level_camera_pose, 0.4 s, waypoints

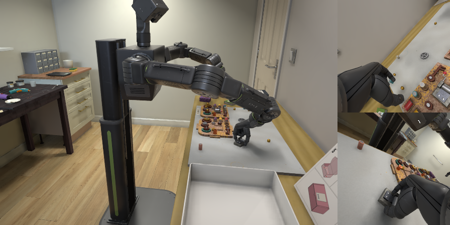R 312 469 908, 0 100 0, -60 0 80, 20, tips 13 17 105, 13 61 105, 6 37 62, -8 34 55, -18 33 50. L 348 365 1345, 0 100 0, -95 0 32, 22, tips 13 -15 105, 13 -63 105, 6 -37 62, -8 -34 56, -17 -33 50. Base. Camera 1314, 0 35 94, 100 0 0
R578617477500600500440500580020t500500500i500500500m500500500r500500500l500500500 L587591586500600500405500532022t500500500i500500500m500500500r500500500l500500500 B500500500

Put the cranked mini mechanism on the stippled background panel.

R578614477500600500448500585004t501516496i502484496m500500496r500500497l501500497 Li500499500
